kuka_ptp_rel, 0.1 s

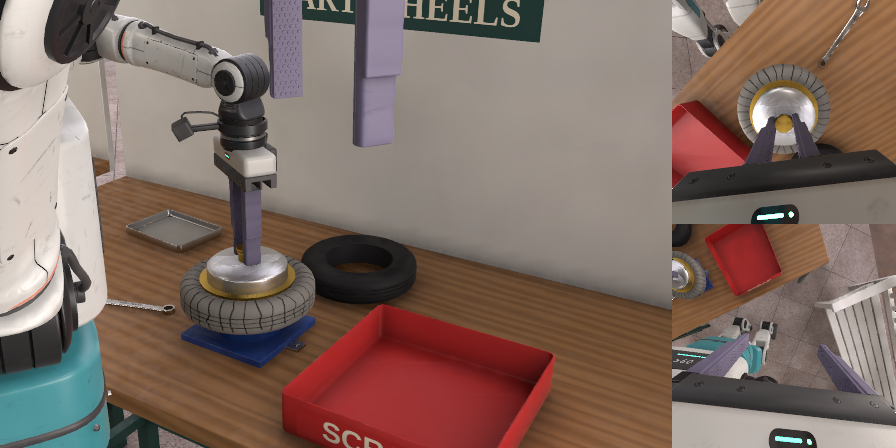R joints -1 138 46 93 148 -115 40, 280 -277 492, 0 0 -100, 0 -100 0, 128. L joints 113 54 -111 118 101 -82 -119, 399 235 139, 0 0 -100, -2 100 0, 31. Torso joints 362. Base. Camera 53 -747 620, 41 82 -39, 90 -44 1

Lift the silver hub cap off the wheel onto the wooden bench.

R: PTP_REL {A1 0.06, A2 -0.05, A3 -0.01, A4 0.06, A5 0.01, A6 -0.01, A7 0.02}
L: PTP_REL {A1 0.23, A2 0.08, A3 0.19, A4 0.30, A5 0.22, A6 -0.29, A7 0.23}
L: GRIP(20.9)
